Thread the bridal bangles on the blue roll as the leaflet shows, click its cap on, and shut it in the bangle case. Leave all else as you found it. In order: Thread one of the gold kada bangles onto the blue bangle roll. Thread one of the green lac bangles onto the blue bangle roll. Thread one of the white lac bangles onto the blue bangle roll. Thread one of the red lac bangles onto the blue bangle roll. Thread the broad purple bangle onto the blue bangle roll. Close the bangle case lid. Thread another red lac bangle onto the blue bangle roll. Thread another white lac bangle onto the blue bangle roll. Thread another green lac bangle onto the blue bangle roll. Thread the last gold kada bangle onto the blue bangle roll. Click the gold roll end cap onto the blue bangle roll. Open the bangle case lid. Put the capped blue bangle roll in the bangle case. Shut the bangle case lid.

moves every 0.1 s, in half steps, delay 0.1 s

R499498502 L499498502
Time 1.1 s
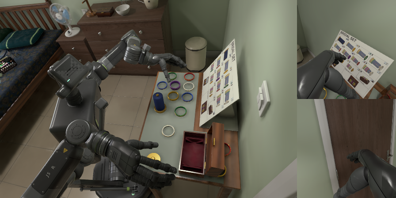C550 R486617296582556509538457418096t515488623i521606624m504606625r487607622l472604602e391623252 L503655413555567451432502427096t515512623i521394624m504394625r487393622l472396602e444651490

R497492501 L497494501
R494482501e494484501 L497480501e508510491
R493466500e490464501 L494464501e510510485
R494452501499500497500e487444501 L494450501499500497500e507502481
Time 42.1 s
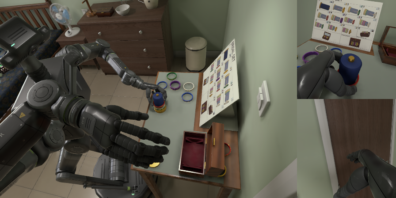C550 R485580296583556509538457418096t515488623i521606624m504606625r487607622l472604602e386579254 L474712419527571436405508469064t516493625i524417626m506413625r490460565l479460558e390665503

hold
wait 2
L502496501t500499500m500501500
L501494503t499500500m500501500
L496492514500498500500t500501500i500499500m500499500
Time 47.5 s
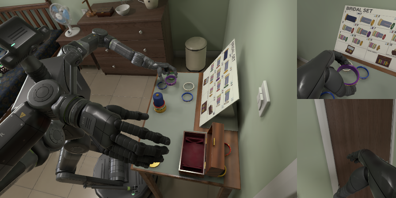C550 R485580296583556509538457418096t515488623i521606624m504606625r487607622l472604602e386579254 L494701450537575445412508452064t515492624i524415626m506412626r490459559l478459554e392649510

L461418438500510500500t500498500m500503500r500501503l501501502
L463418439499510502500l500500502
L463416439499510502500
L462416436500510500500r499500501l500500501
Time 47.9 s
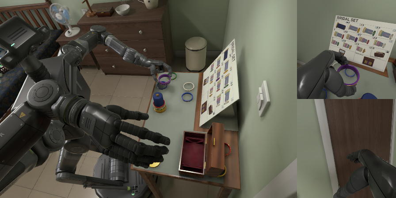C550 R485580296583556509538457418096t515488623i521606624m504606625r487607622l472604602e386579254 L485683436533575442410508458064t515493624i524415626m507412626r491459563l479461556e392645511

L463450439500510500500
L467502444498510499500r500500501
L474552458499510502500l500500501
L483578470499510502500t501498501r500500501e499534490
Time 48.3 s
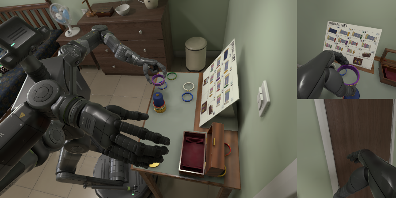C550 R485580296583556509538457418096t515488623i521606624m504606625r487607622l472604602e386579254 L477673424530575441407508464064t515493624i524415626m507412626r490459564l479461557e396645510

L489576484500508500500e495528492
L495558490
L499532494t500494500i500501500
L501514498500502500500t500488499i500504500m499506499r500500498l501500498
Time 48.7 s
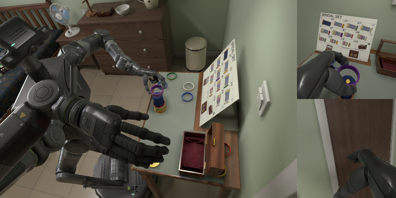C550 R485580296583556509538457418096t515488623i521606624m504606625r487607622l472604602e386579254 L474687420527575439405508469065t515493625i523415626m507412626r490459564l478461558e396651508

L500504500t501481498i500507500m499510499r500500497
Lt501481498i500507500m500511498l501499497
Lt500489499i500502500m500509499r500500497
L500500500t499494500i500499500m501507499l500500498
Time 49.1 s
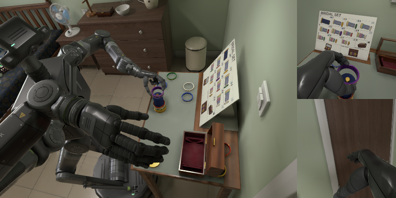C550 R485580296583556509538457418096t515488623i521606624m504606625r487607622l472604602e386579254 L474689419526574439405508469059t516489625i524419626m506411626r490460562l479461556e396652508

L496512500t499496500m500506499r500499497l500500498
L493526500t499498500i500498500m500505500
L493540500t499498500i500498500r500499499
L497550501t499498500i500498500m501504500r500500501l500500501
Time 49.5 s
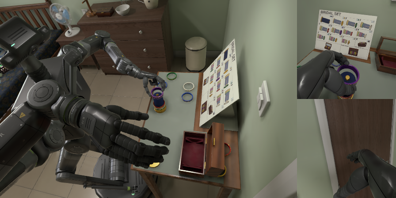C550 R485580296583556509538457418096t515488623i521606624m504606625r487607622l472604602e386579254 L474690419526575439405508469061t516491625i524418626m506411626r490459559l479460554e395653507

L500564500t499498500i500498500r500500503l500500502
L502574501l500500503
L502564501t500498500r500500503
L500544500l501501502e498518492
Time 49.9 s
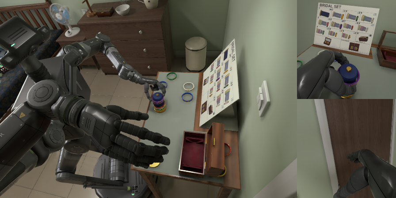C550 R485580296583556509538457418096t515488623i521606624m504606625r487607622l472604602e386579254 L473703419526575439405508469064t515492625i524415626m507412626r490459561l478460555e393659506

L500522500t500496500i500501500l501500500
Lt500495500m499504499r500500499
Lm499505499l500500499
L502500501r500500498l500500499
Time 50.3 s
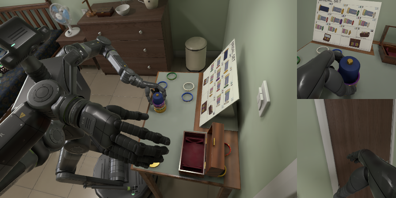C550 R485580296583556509538457418096t515488623i521606624m504606625r487607622l472604602e386579254 L473709419526574439405508469064t515492625i524415626m507412626r490459563l479460557e393661505

Lt500496500m500504500
R503500499 Lt500497500m500503500
R501502494502500501500 Lr500500501
R502508482502500504500 Lt500498500i499500500l500500501
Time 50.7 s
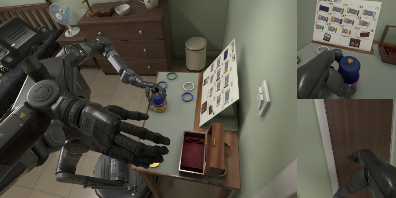C550 R485580296583556509538457418096t515488623i521606624m504606625r487607622l472604602e386579254 L473709419526575439405508469063t515492625i524415626m506412626r490459561l479460556e393661505

R504514467504502505500
R507524455505502508500 Lr500500501
R510534447508500510500 Lt500496500
R511546445509498513500e502568466 Li500501500m501504500
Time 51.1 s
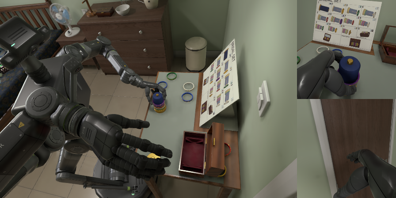C550 R486583291581558510539460417096t515488623i521606624m504606625r487607622l472604602e386585250 L473709419526574439405508469064t515492625i523415626m506412626r490459562l478460556e393661505

R515558446509496515500 Lr500500499
R520570453508494517500 Ll501500499
R530584464510488518500
R538592481511484521500 Lt500497500
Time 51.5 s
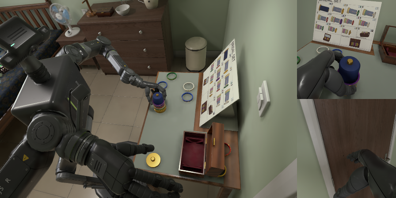C550 R488594280575565516545469416096t515488623i521606624m504606625r487607622l472604602e388601243 L473709419526575439405508469064t515492625i523415626m507412626r490459562l479460556e393661504

R547602501511482521500 Li501500500
R552610523511482521500e563600497 Lm500503500r500500501l500500501
R557614548511480521500e582600509
R562614570512480522500e592594522 Lt501498500
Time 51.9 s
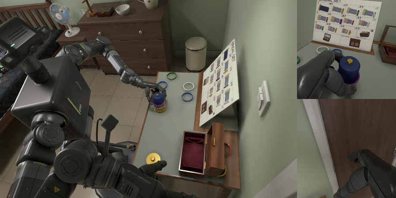C550 R496614280563572529558482420096t515488623i521606624m504606625r487607622l472604602e398621240 L473709419526575439405508469064t515492625i524415626m507412626r490459562l479460556e393661504

R564606594509478520500e603582536 Lr500500501
R559600610504478519500e603572543 Li499500500l500500501
R550588623500478519500e601558549 Lt500497500
R540572629496478514500e599542560
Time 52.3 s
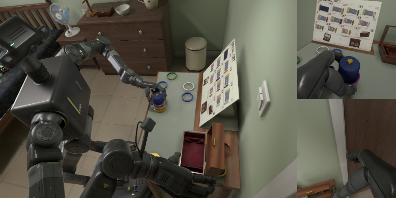C550 R507636297547578542570496429096t515488623i521606624m504606625r487607622l472604602e417638246 L473709419526575439405508469064t516493625i524415626m507412626r491459563l479460557e393661504

R530558630493478512500e591528562
R521548624490480508500e582518561
R513536612490482505500e571508556
R506528596489482503500e558502551 Ll500500499
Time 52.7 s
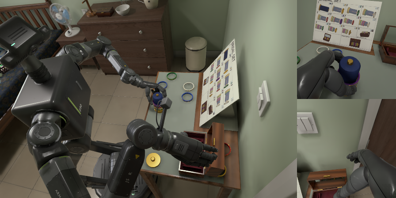C550 R512648319534583544579500439096t515488623i521606624m504606625r487607622l472604602e435645258 L473709419526575439405508469064t516493625i523415626m507412626r490459563l479460557e393661504

R502520579489484503500e548498544
R499512561490488501500e535498534
R499506542e525498525
R498504522497496501500
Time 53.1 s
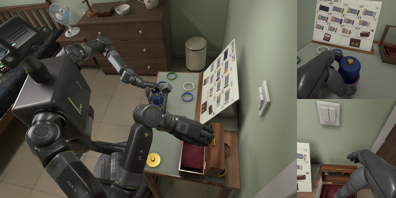C550 R514654338527587540586497449096t515488623i521606624m504606625r487607622l472604602e445645267 L473709419526575439405508469064t516493625i523415626m507412626r490459563l478460557e393661504

R499500506
hold
hold
hold
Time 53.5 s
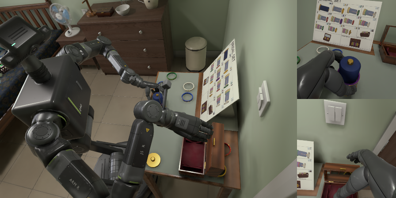C550 R513655341526588540587496451096t515488623i521606624m504606625r487607622l472604602e447645269 L473709419526575439405508469064t516493625i523415626m507412626r490459563l478460557e393661504

hold
R498496499
hold
hold
hold
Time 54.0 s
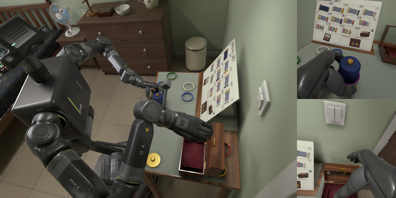C550 R513654341526588540587496451096t515488623i521606624m504606625r487607622l472604602e447644269 L473709419526575439405508469064t516493625i523415626m507412626r490459563l478460557e393661504

R508508498496496502500t500504501i500496501m500496500r500496500l500497502 L500496500t500498500m500502500
R519522496494492506500t500510501i500490501m500490500r500490500l500493504 L499494502500498500500t500499500m500501500
R538540493488486511500t500508502i500495501m500496500r500494500l500496502 L496486510500494500500t500501500i500499500m500499500
R551554490485482517500t500522503i500489502m500493500r500495500l500496502 L491478522500490500500t500502500i500498500m500498500
R564564488481476519500t500502500i500498500m500497500 L483464546500482500500t500503500i500497500m500498500
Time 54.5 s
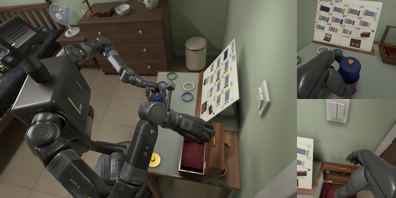C550 R517658340521590537589498455087t515496625i521598626m504599625r488599622l472599605e447645270 L473708420527574439406508468065t516493625i523415626m507411626r490459563l478460557e392661505

R566568489480476521500t500511500i500494500m500496500 L476456568500476500500t500505500i500494500m500495500r500500501l500500501
R564566488479476518500t500490498i500504499m500499500r500499500 L477452585500470500500t500510500i500489500m500490500r500500502
R557562491480478516500t500504500i500497500m500497500 L484454596500466500500t500512500i500489500m500489499l500500502
R543548492485482512500t500492499i500503499m500501500 L499454599500466500500i500491499m500493499
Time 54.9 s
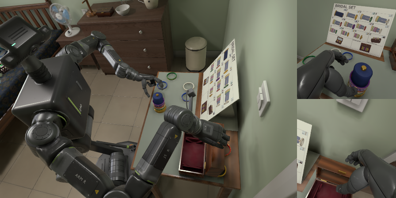C550 R529672338503596527595506470074t515505626i521593626m504595625r488597622l472596607e452646276 L470701432536575444412508454078t515499625i523407626m507405626r491459564l478460557e385652510

R529530495490488508500m500501500 L511454599500466500500i500496500r500501501
R515514495t500494499 L520452595500468500500
L522450597500466500500l501501501
L522450597500466500500
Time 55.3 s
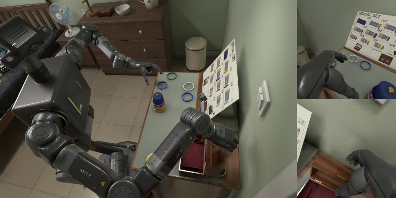C550 R535679336494598519597510478082t515498625i521596625m504596625r488597622l472596607e455646281 L472692452548574453424508435095t515508624i523398626m507399625r491460566l478460559e378639513

L522450597501466498500
L523454592501468498500
L519458583500472500500
L514468561500480500500
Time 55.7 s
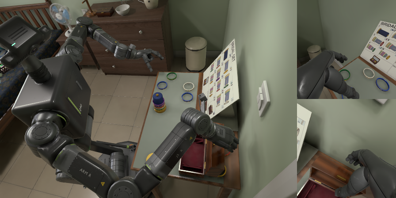C550 R535679336495598519597510478083t515498624i521596625m504596625r488597622l472596607e455646281 L476683471557574465441508420094t515508624i523399626m507399625r491460566l479461560e374630515

L509478539500486500500
L505488518
L501494506
hold
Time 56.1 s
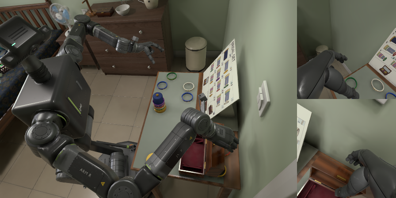C550 R535679337495598519597510478083t515498624i521596625m504596625r488597622l472596607e455646281 L479678481560574471450507414094t515508624i523399626m507399625r491460566l479461560e373627515

hold
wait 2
L496498495
hold
hold
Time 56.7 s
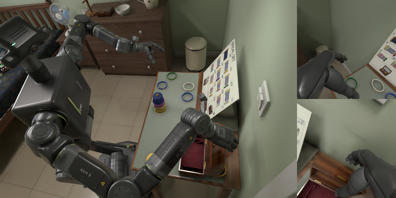C550 R535679337495598519597510478083t515498624i521596625m504596625r488597622l472596607e455646281 L479678481561574471450507414094t515508624i523399626m507399625r491460566l479461560e373627515

hold
R498516499 L498496499
R498534499
R498554499e494516499
R499558497500500500500
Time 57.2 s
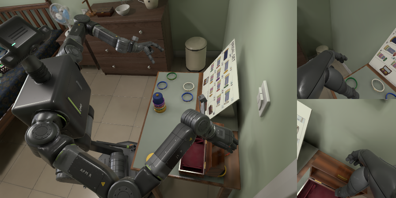C550 R535681337495598519597510478083t515498624i521596625m504596625r488597622l472596607e455648281 L479678481561574471450507414094t515508624i523399626m507399625r491460566l479461560e373627515

R491560499
R480552502
R462524507
R444498510
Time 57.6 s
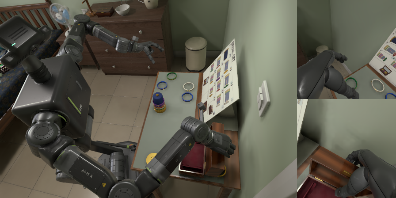C550 R535693337494598519597510478083t515498624i521596625m504596625r488597622l472596607e453652281 L479678481561574471450507414094t515508624i523399626m507399625r491460566l479461560e373627515

R432490514
R432496514
R440506512499500494500
R453514511497500486500
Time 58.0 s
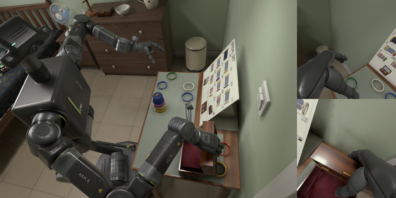C550 R523694339495598519597509478083t515498624i521596625m504596625r488597622l472597606e449653276 L479678481561574471450507414094t515508624i523399626m507399625r491460566l479461560e373627515

R461516509493500474500
R465516507492500464500m500499500
R466518505491500461500e470522481
R465520507492500460500e472524485
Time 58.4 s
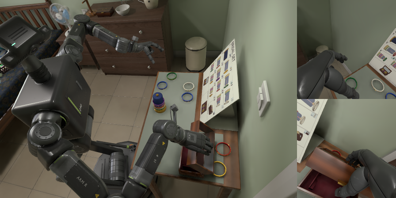C550 R515696341510598515597493478083t515498624i521596625m504596625r488597622l472596606e443657272 L479678481561574471450507414094t515508624i523399626m507399625r491460566l479461560e373627515

R470522507491500459500
R471524508491500459500
R473524505491500459500
R473524505491500461500
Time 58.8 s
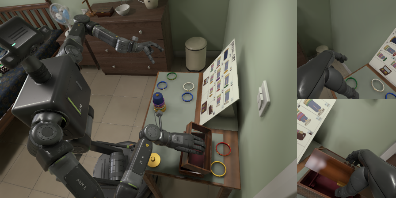C550 R510701342537592509591465479083t515497624i521596625m504596625r488596622l472596606e438663270 L478678481561574471450508414094t515508624i523399626m507399625r491460566l479461560e373627515

R475526506489500460500
R478528505491500459500
R482530503491500461500
R485528502492500464500e482530514
